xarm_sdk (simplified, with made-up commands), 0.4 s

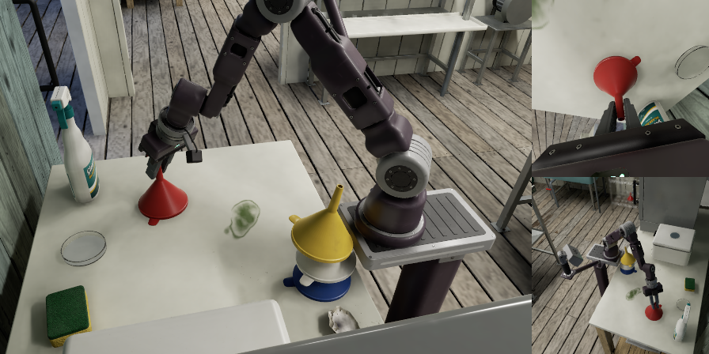R 528 -294 96, 30 -38 -88, 79 62 0, 17. Camera 487 527 692, -20 -77 -61, -97 23 3
arm.set_servo_cartesian([527.8, -294.2, 95.9, 179.8, 28.9, 128.2])
arm.set_gripper_position(132)

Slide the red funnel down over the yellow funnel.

arm.set_servo_cartesian([524.7, -290.9, 121.0, 179.8, 28.9, 126.9])
arm.set_gripper_position(108)
